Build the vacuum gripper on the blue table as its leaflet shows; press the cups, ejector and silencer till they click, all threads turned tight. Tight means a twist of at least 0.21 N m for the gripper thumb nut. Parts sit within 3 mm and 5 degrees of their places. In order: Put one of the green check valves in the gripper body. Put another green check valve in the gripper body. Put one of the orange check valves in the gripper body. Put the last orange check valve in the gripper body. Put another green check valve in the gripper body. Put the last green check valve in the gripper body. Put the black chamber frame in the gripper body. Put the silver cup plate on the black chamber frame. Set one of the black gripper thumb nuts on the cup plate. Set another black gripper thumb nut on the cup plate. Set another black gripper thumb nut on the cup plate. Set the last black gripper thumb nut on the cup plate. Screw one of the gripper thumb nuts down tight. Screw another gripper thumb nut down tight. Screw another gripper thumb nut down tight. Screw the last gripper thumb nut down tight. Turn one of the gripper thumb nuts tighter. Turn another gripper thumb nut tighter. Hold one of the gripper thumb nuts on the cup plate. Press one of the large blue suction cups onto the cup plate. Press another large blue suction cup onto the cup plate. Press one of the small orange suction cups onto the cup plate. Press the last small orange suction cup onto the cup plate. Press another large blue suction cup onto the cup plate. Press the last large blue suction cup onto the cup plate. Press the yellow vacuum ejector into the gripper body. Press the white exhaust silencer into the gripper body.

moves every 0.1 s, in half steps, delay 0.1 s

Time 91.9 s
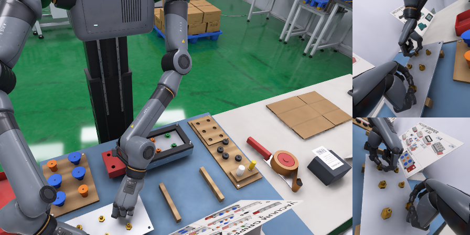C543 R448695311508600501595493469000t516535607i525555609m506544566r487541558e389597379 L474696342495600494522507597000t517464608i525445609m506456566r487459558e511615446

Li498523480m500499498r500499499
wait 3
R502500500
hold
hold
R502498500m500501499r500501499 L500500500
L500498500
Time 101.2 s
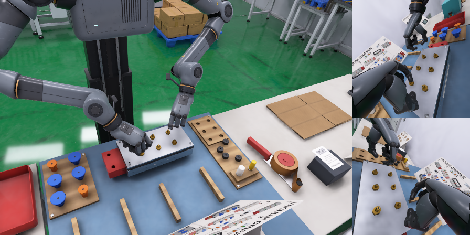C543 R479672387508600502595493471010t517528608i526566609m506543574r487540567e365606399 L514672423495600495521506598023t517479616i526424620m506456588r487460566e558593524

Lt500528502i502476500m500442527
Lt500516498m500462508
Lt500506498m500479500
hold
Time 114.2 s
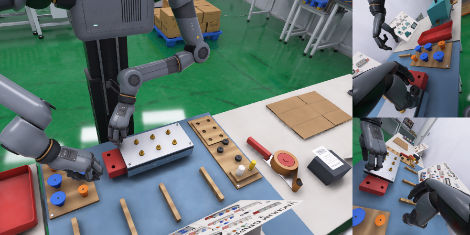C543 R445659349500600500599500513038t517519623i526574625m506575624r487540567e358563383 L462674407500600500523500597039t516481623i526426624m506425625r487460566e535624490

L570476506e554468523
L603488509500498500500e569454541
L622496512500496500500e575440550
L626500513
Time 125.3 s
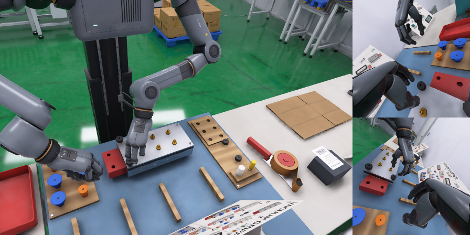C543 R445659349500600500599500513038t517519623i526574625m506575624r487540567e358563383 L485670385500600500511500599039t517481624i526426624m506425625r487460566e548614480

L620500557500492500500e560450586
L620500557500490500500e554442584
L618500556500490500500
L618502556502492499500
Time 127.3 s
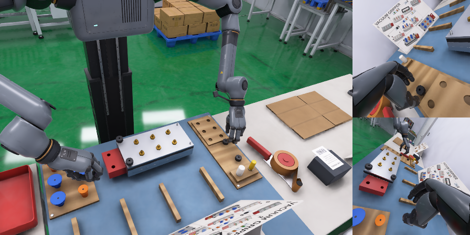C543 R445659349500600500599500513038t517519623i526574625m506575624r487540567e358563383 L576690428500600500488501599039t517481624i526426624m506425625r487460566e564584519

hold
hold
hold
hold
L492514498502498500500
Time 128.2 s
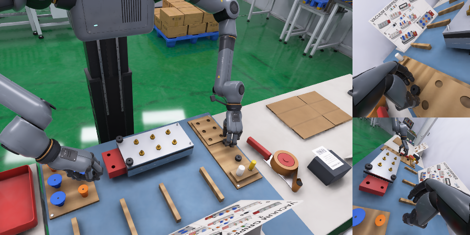C543 R445659349500600500599500513038t517519623i526574625m506575624r487540567e358563383 L574697428500600500487500599038t517481624i526426624m506426625r487460566e562590518

L498510500t500495500m500505500
Li500504500m500505500
Lt501495500i500504500m500505500
Lt501494500i500504500m500505500
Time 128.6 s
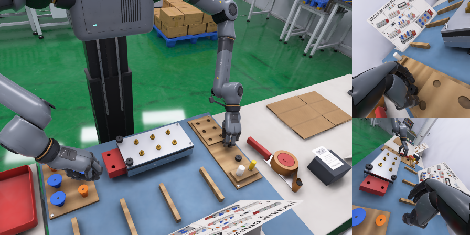C543 R445659350500600500599500513038t517519623i526574625m506575624r487540567e358563383 L573697428500600501487499599032t516480624i526431624m506432625r487460566e562591517

Li500504500m500505500
Lt501493500i500504500m500505500
L500510500t501492499i500504500m500505500
Lt501491499i500504500m500501500
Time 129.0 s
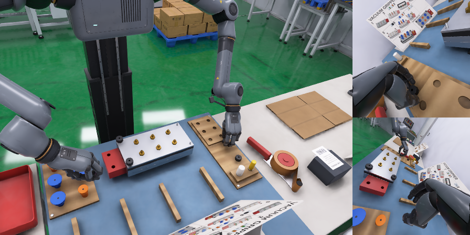C543 R445659350500600500599500513038t517519623i526574625m506575624r487540567e358563383 L573697428500600501487499599026t516479624i525436624m506437625r487460566e562590517

L500510500i500504500
Lt501491499i500504500
Li500499500
Li500499500
Lt501491500
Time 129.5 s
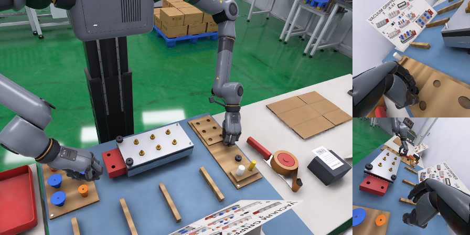C543 R445659350500600500599500513038t517519623i526574625m506575624r487540567e358563383 L573697428500600501487499599024t516477624i525437625m506437625r487460566e562590517

hold
Lt501490499
Lt501488499
L500500498t501488498i500503500m500503499
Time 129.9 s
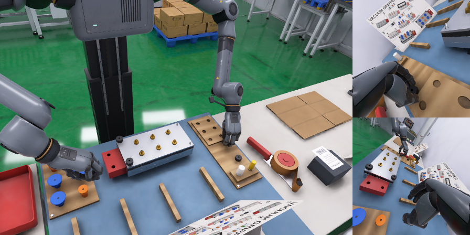C543 R445659350500600500599500513038t517519623i526574625m506575624r487540567e358563383 L573696428500600501487499599023t516476625i525437625m506436625r487460566e562590517

L500486498498500501500t502481495i499506498m500507497r500500498
L500452498t503478493i499511496m500512495r500500497
L494416499t502478493i499513496m500513495
R500498502 L473404492i499512496r500500497
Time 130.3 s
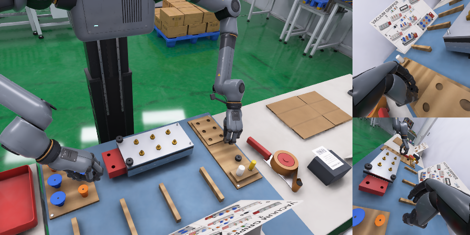C543 R445659349500600500599500513038t517519623i526574625m506575624r487540567e358563383 L573687427500600500487500599018t516471624i525437625m506436625r487460564e564583520

L443414481m500512495r500500497
L417438467
L400462454r500500497e501516486
L387480449e495546476
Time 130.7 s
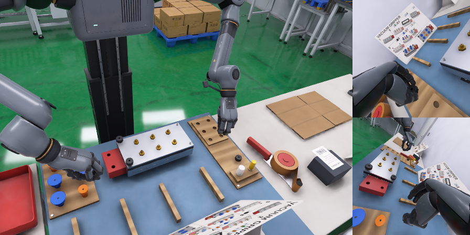C543 R445659350500600500599500513038t517519623i526574625m506575624r487540567e358563383 L557673421500600500487500599018t516472624i525437625m506437625r487460561e566578520

L386492451e488566473
R498500501 L399500458t503478493r500499498e484568470
R498500501 L423502468
L450502478
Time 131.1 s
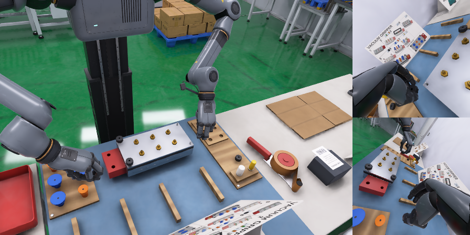C543 R445659350500600500599500513038t517519623i526574625m506575624r487540567e358563383 L536672412500600500487500599018t516472624i525437625m506437625r487459558e563592514

L474504490r500499499
L489506495
L496504499
hold
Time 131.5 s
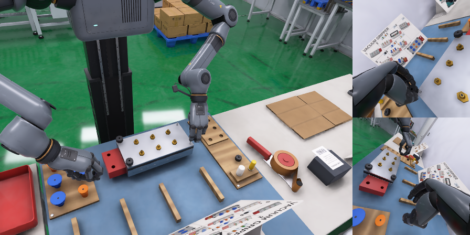C543 R445659350500600500599500513038t517519623i526574625m506575624r487540567e358563383 L532673410500600500487500599018t516472624i525437625m506437625r487458557e561595513

hold
hold
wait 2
L497510495
L496520493
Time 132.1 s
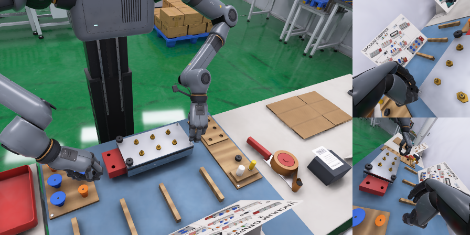C543 R445659350500600500599500513038t517519623i526574625m506575624r487540567e358563383 L532674410500600500487500599018t516472624i525437625m506437625r487458557e561596512

L496522493
L499518498
L500516500
L501518502
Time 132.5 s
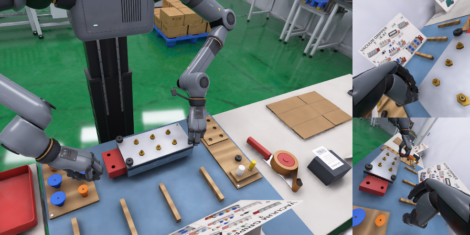C543 R445659350500600500599500513038t517519623i526574625m506575624r487540567e358563383 L531676408500600500488500599018t516472624i525438624m506437624r487458557e560598511

L501518502
L501518502
hold
hold
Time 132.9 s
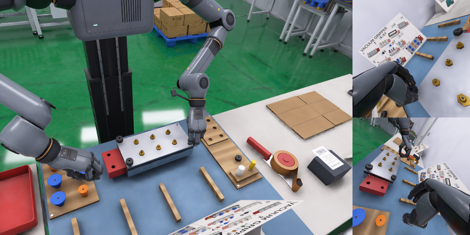C543 R445659350500600500599500513038t517519623i526574625m506575624r487540567e358563383 L531677408500600500488500599018t515472624i525438624m506437624r487458557e560598511

hold
hold
hold
L501506504
L501498506
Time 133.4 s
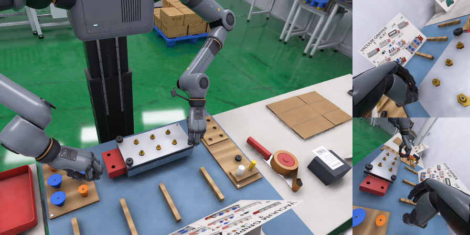C543 R445659350500600500599500513038t517519623i526574625m506575624r487540567e358563383 L531676408500600500488500599018t515472624i525438624m506437624r487458557e560598511

L501504504
L501508502
L500508502
L500508500
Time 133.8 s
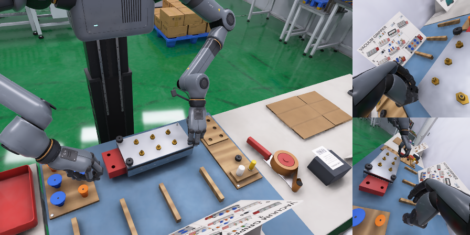C543 R445659350500600500599500513038t517519623i526574625m506575624r487540567e358563383 L531678409500600500487500599018t516473624i525438624m506437624r487458557e559599512

hold
hold
hold
R500500500
hold
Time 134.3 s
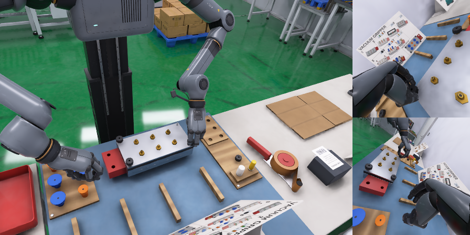C543 R445659350500600500599500513038t517519623i526574625m506575624r487540567e358563383 L531679409500600500487500599018t516473624i525438624m506438624r487458557e559599512

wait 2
L500502500
L500504500t502482495i499507498m500508497r500499499
Lt501494499i500502499m500503499r500500499
Lt500501500i500499500m500499500r500501500
L502504500t500501500i500499500r500501501
Lt500501500i500498500m500498500
Lt500502500i500497500m500497500
